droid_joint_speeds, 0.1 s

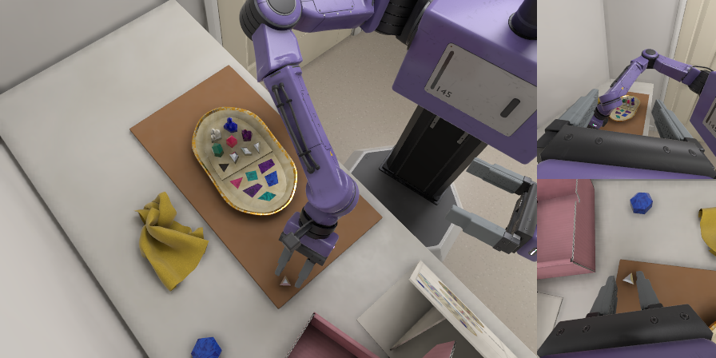R joints 113 32 58 103 50 62 61, 607 -106 60, 59 5 -80, 8 -100 0, 35. L joints 145 67 47 126 29 -41 90, 410 57 336, 7 -99 -7, -98 -6 -18, 94. Torso joints 647. Camera 799 -31 928, -35 -25 -91, -60 80 1

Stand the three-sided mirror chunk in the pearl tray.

[-0.15, -0.07, -0.06, -0.10, -0.17, -0.12, 0.07, 0.63, 0.00, 0.00, 0.00, 0.01, 0.00, 0.01, 0.00, 0.00, 0.000]
